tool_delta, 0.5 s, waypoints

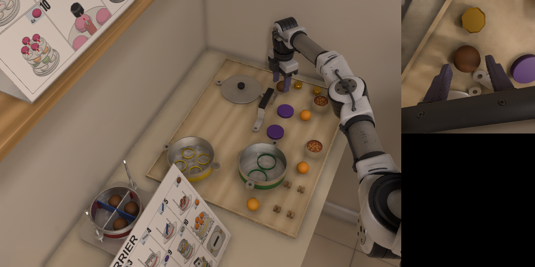R 226 1056 1069, 2 100 -5, 43 -5 -90, 53. Base. Camera 1954, -4 78 63, 100 5 0

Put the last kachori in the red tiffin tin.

R500500506500500500484
